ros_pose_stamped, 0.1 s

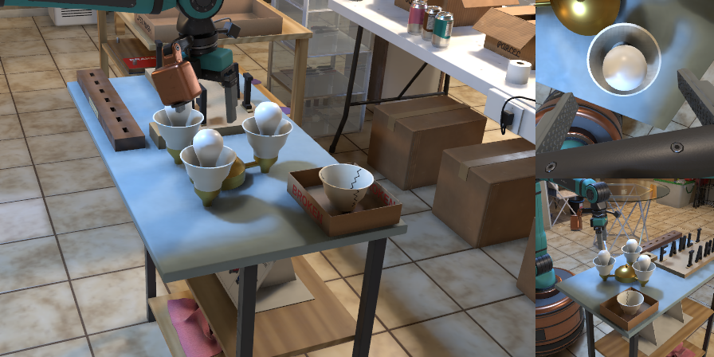R 692 0 206, 10 0 -100, 61 -79 6, 103. Camera 261 -1155 726, 39 79 -47, 91 -42 5
pose: {position: {x: 0.6922, y: 0.0003, z: 0.2064}, orientation: {x: 0.945, y: 0.323, z: 0.047, w: 0.016}}
gripper: {position: 0.1026}

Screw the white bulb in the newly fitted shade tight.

pose: {position: {x: 0.6610, y: 0.0005, z: 0.2538}, orientation: {x: 0.922, y: 0.315, z: 0.211, w: 0.073}}
gripper: {position: 0.1087}
